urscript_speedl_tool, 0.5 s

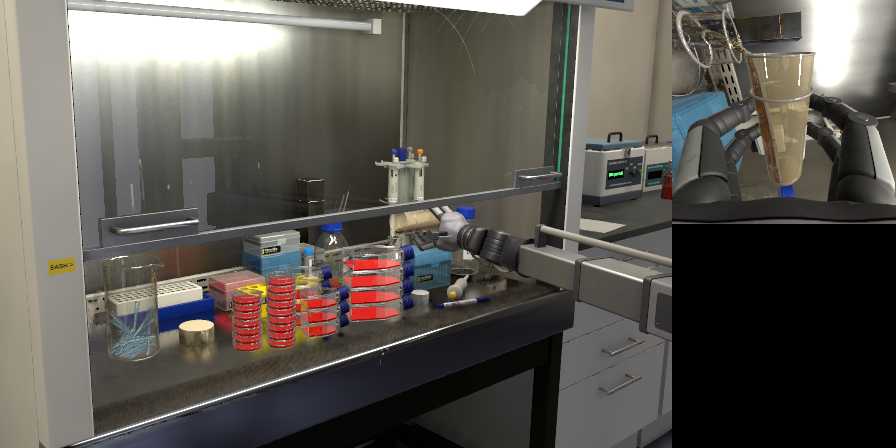R 201 325 1717, -66 -11 75, 12 -99 -4, 48, tips 18 -33 146, 18 31 146, -18 30 146, -18 -32 146. Camera 1296, 0 19 98, 100 -1 0

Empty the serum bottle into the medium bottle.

speedl(in_tool([0.004, 0.006, -0.001, -0.02, 0.01, -0.10]), a=5)
rq_move(188)
set_thumb([0.000, 0.000, 0.000])
set_index([0.000, 0.000, 0.000])
set_middle([0.000, 0.000, 0.000])
set_ring([0.000, 0.000, 0.000])
